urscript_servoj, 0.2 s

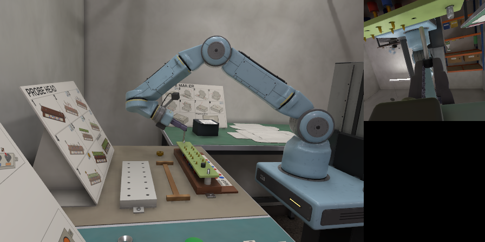R joints 20 52 2 80 -65 145 -61, 468 -159 122, -88 18 -44, -21 -98 1, 12. Torso joints 448. Base. Camera 680 713 306, -22 -96 -17, -97 22 7
servoj([0.3475, 0.9110, 0.0382, 1.4002, -1.1349, 2.5286, -1.0722])
rq_move(212)
set_torso([0.448])
set_base([0.000, 0.000, 0.0000])

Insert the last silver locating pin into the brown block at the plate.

servoj([0.3574, 0.9359, 0.0269, 1.4095, -1.1358, 2.6300, -1.0973])
rq_move(254)
